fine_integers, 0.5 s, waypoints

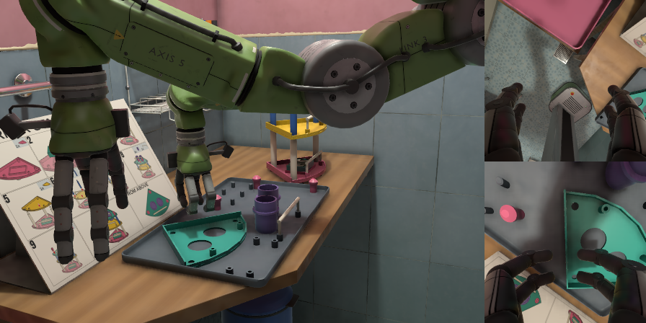R 547 85 43, 0 0 -100, -88 47 0, 32, tips 18 -24 131, 18 24 131, -18 24 131, -18 -24 130. L 330 452 196, 0 0 -100, 71 -70 0, 126, tips 18 74 147, 18 -74 147, -18 -74 147, -18 74 147. Base. Camera -141 731 409, 63 -73 -27, -77 -64 -4
54741,8522,4263,-16101,26950,-1,3233,1843,-2405,13078,1842,2429,13109,-1842,2400,13058,-1842,-2380,13049,32968,45174,19643,28936,12171,34,12610,1842,7400,14657,1842,-7406,14655,-1842,-7406,14655,-1842,7408,14654,0,0,0

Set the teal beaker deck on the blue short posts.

54677,8586,2394,-16075,26949,1,2155,1843,-1991,12985,1842,1875,12913,-1842,1907,12960,-1842,-1888,12951,32988,45189,19613,28937,12172,25,12610,1842,7400,14657,1842,-7409,14653,-1842,-7409,14653,-1842,7408,14653,14,5,0
